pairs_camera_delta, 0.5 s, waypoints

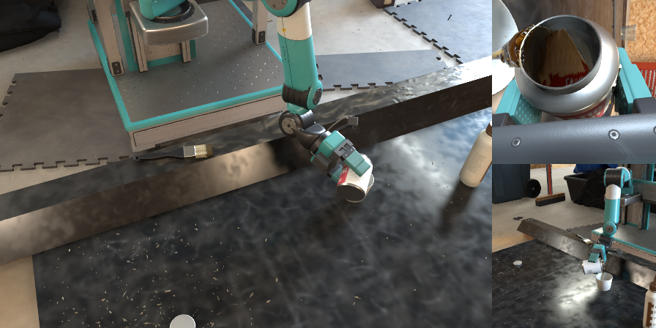R 252 27 1031, 69 69 -22, 20 -48 -86, 64. Camera 957, 0 -69 -72

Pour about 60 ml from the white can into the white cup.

position x=+0 y=+0 z=+0 rotation rx=+0.5 ry=+0.0 rz=+0.0 grip=-14
